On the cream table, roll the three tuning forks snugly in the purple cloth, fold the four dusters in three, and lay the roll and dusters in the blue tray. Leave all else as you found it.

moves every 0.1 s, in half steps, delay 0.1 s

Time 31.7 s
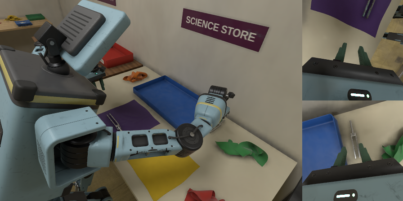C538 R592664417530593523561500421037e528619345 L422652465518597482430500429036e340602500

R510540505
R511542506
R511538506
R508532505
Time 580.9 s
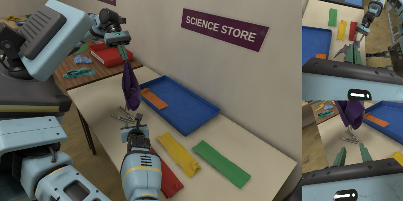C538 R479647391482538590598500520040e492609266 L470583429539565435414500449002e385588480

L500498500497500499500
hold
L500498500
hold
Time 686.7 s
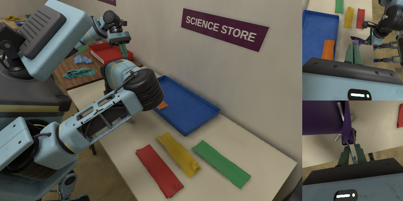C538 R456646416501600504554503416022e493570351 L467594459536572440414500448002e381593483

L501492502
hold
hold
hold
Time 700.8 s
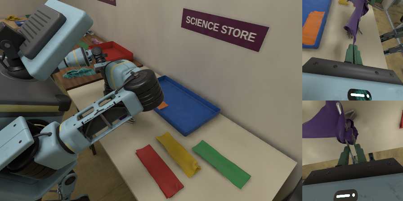C538 R455647417498600505557505418022e494571351 L432648486542556428414500450002e342626489

hold
hold
hold
hold
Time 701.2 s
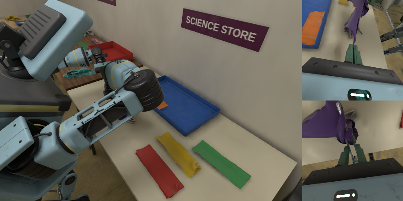C538 R455647417498600505557505418022e494571351 L432648486542556428414500450002e342626489

hold
hold
hold
hold
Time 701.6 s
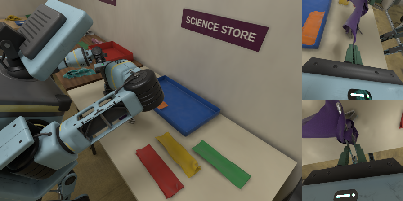C538 R455647417498600505557505418022e494571351 L432648486542556428414500450002e342626489

hold
hold
hold
hold
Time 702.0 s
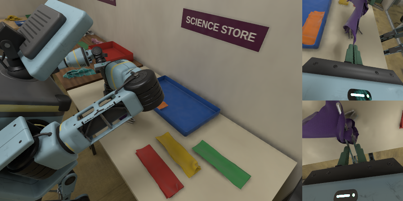C538 R455647417498600505557505418022e494571351 L432648486542556428414500450002e342626489

hold
hold
hold
hold
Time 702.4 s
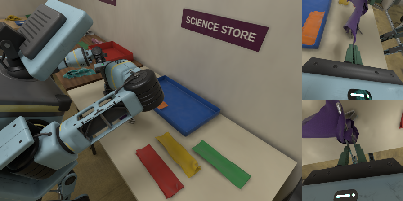C538 R455647417498600505557505418022e494571351 L432648486542556428414500450002e342626489

hold
hold
hold
hold
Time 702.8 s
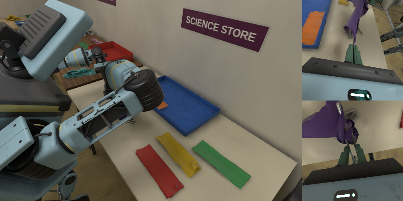C538 R455647417498600505557505418022e494571351 L432648486542556428414500450002e342626489

hold
hold
hold
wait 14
R511502485495504498500
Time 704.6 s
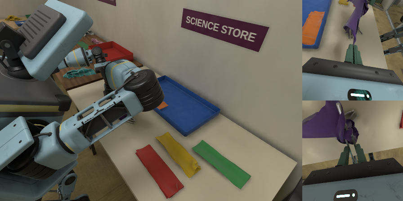C538 R455647417498600505557505418022e494571351 L432648486542556428414500450002e342626489

R513502482495496498500
R516502481495492498500
R516502479494490496500
R517502478494486496500
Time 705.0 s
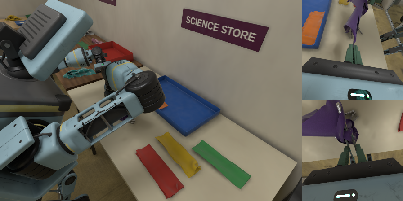C538 R456647416498600505565505424022e495572349 L432648486542556428414500450002e342626489

R519502478495484498500
R520502475495484498500
R517500478495480498500
R516500481495478498500
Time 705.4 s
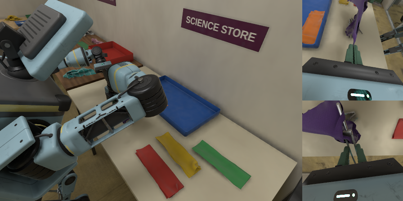C538 R458647413498600504576504435022e497574346 L432648486542556429414500450002e342626489

R516500481495478498500e505496485
R518502480497478497500
R518502480497478499500
R518502480496478500500
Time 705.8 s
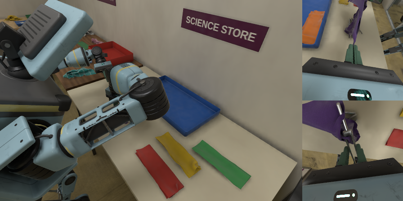C538 R461647411498600504587504451022e498574343 L432648486542556429414500450002e341626489

R519500482495478498500
R520500484497478497500
R522502485495476498500
R522502485495476498500
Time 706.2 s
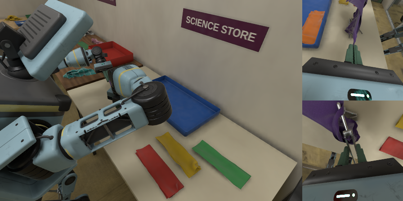C538 R464647410497600504595504468022e500576341 L432648486542556429414500450002e341626489

R522500485497476497500
R519500488497476499500
R517500494498476501500
R516500498500476500500e503498490
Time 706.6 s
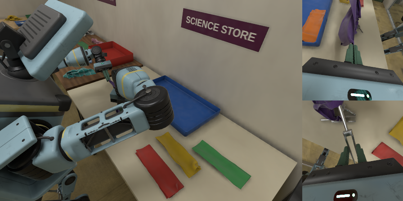C538 R468647407498600501599503487022e501578338 L431647488542557430414501449002e341625489

R516498498500474500500
R516498498500474500500
R516500498500474500500
R517500500500476500500
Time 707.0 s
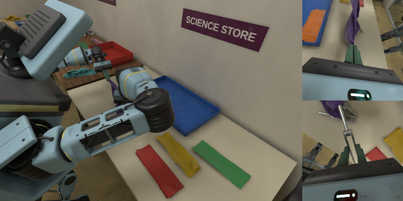C538 R472647407497600501600503509022e502579337 L431648488542557430414501449002e341625489

R518498502500476500500
R515498501502478499500
R513498499501480497500
R511500500499484498500
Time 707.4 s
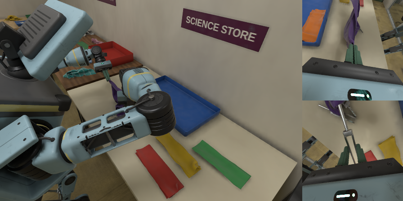C538 R475647407497600501597503523022e503580335 L431648488542557430414500449002e341625489

R509500501500488500500
hold
hold
hold
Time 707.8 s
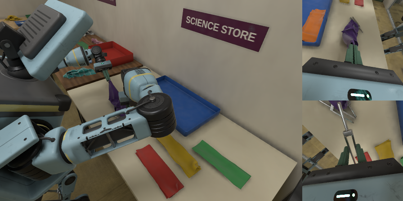C538 R477647407497600500595502530022e503581335 L431648488542557430414500449002e341625489

hold
hold
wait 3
R505500513499496498500 L500484496
R509502529497492499500 L503466490503498501500e494480507
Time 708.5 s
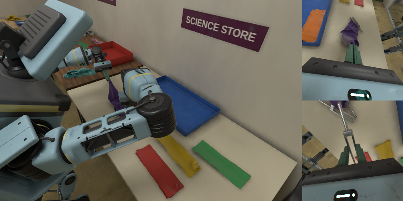C538 R477647407498600500595502530022e503581336 L431647488542557430414500449002e341625489

R511506539497488499500 L504454488506498504500
R513510544499486496500e487502539 L503448486506498504500
R514512548499486496500e483500545 L501440485505498502500
R515514550499486496500e482506548 L499436485503498503500
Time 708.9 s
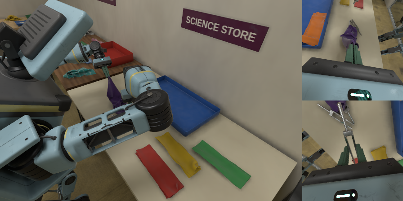C538 R479649416499600498592501539022e500582345 L432637485542561433415500448002e340619491

R512516549499486496500e483514545 L499436485504498505500
R510516548499488496500 L497436486503498503500
R509520546499488496500 L493436488503498501500
R507526547499488496500 L489434489500496500500
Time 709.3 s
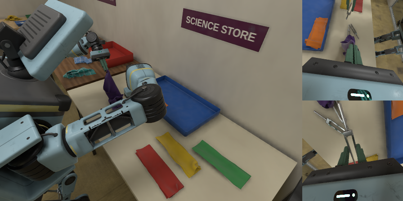C538 R482652426501600497588500548022e496585355 L431623482542564435416500446002e341614492

R506530549499488498500 L488432490500496500500
R504538550499486498500 L488432490
R502542549499488498500 L487430488500498500500
R500544545499488498500 L487430488498496501500e497466503
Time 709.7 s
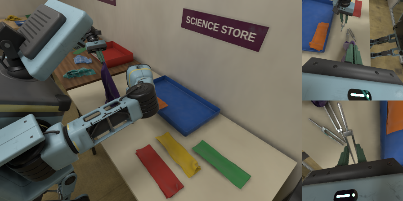C538 R483661438503600495582500557022e490592366 L428607479543564437417500444002e341608493

R502542538499490498500 L485432489
R502540527499494498500 L488436490500498500500
R502534516499496498500 L490440491500496500500
R500530506e490514512 L489444494500496500500
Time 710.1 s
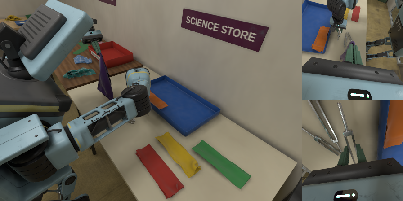C538 R483669444504600494579500561022e485599372 L426594477544564437418500442002e341602493

R501524502e495508504 L486446497500496500500
R498522501e497510503 L485450499500496500500
R499520498e499510503 L488458502500496500500
R500514500 L491468504
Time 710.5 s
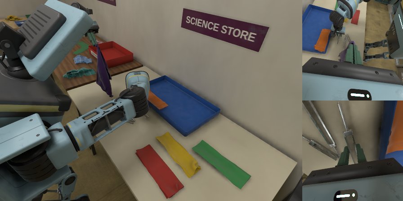C538 R483675444504600494579500561022e484601373 L423583477546564439420500439002e341597493

R500506500 L494482502
hold
R500500500
hold
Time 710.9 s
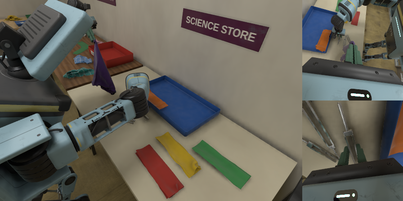C538 R483676444505600494579500561022e484601373 L422580477547564439421500439002e342596493

hold
hold
hold
hold
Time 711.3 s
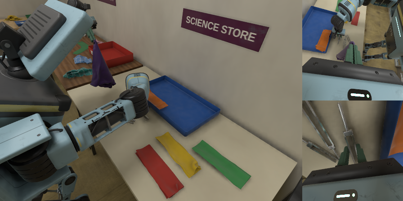C538 R483676444505600494579500561022e484601373 L422580477547564439421500439002e342596493

hold
R500500500
R500502500
R500506500
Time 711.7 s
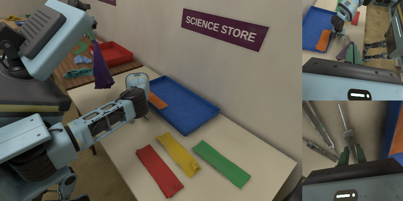C538 R483676444505600494579500561022e484602373 L422580477547564439421500439002e342596493

R500508500
R500506500
R500506500
R500506500
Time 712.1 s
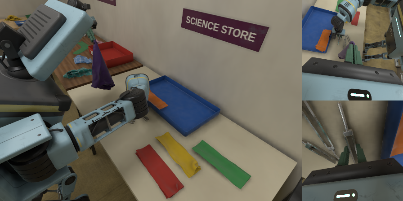C538 R483678444505600494579500561022e483602374 L422580477547564439421500439002e342596493

R500498500
hold
hold
hold
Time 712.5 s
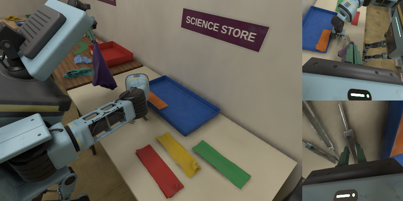C538 R483678444505600494579500561022e484603373 L422580477547564439421500439002e342596493

hold
hold
R500500500
hold
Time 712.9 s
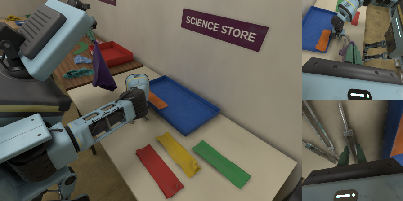C538 R483678444504600494579500561022e484603373 L422580477547564439421500439002e342596493

hold
hold
hold
R500500500500500500512
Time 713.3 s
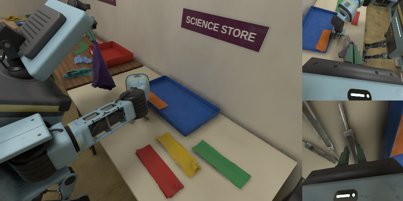C538 R483678444505600494579500561022e484603374 L422580477547564439421500439002e342596493

hold
hold
hold
hold
